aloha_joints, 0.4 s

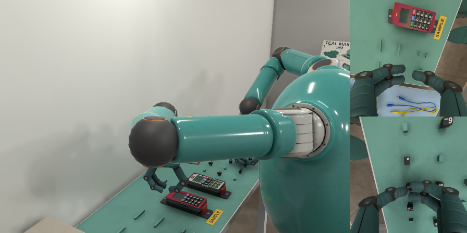R joints 76 70 -94 137 -115 67 -91, 277 -212 814, 0 1 -100, 100 -2 0, 2, tips 0 -11 130, 12 11 131, -12 6 131. L joints 88 81 -82 129 -87 76 -105, 347 249 941, -1 0 -100, -99 -14 1, 12, tips 0 15 130, 12 -14 130, -12 -14 130. Torso joints 480. Base. Camera -147 1015 1555, 48 -79 -39, -86 -51 -2
[1.530, 1.422, -1.425, 2.259, -1.525, 1.333, -1.840, 0.09, 0.000, 0.015, 0.130, 0.012, -0.014, 0.130, -0.012, -0.014, 0.130, 1.319, 1.227, -1.646, 2.386, -2.010, 1.172, -1.592, 0.02, 0.000, -0.011, 0.130, 0.012, 0.011, 0.131, -0.012, 0.006, 0.131, 0.480, 0.000, 0.000, 0.000]

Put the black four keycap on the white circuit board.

[1.530, 1.422, -1.425, 2.259, -1.525, 1.333, -1.840, 0.09, 0.000, 0.016, 0.130, 0.012, -0.014, 0.130, -0.012, -0.014, 0.130, 1.323, 1.230, -1.644, 2.389, -2.004, 1.174, -1.593, 0.00, 0.000, -0.008, 0.128, 0.012, 0.009, 0.130, -0.012, 0.007, 0.129, 0.480, 0.000, 0.000, 0.000]
